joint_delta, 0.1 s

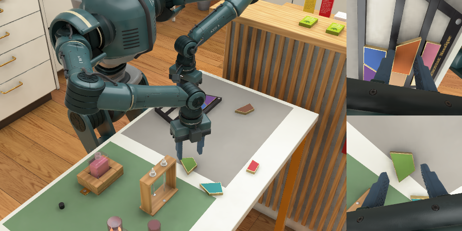R joints 98 42 -112 107 -90 72 98, 434 -177 55, 0 0 -100, 56 83 0, 55. L joints 103 20 -119 134 81 -64 21, 259 63 46, 1 0 -100, -100 3 -1, 33. Torso joints 436. Base. Camera 917 -964 911, -45 65 -61, 82 57 0

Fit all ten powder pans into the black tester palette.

R494498498498495495501500 L490496493494487503503492 B500500500
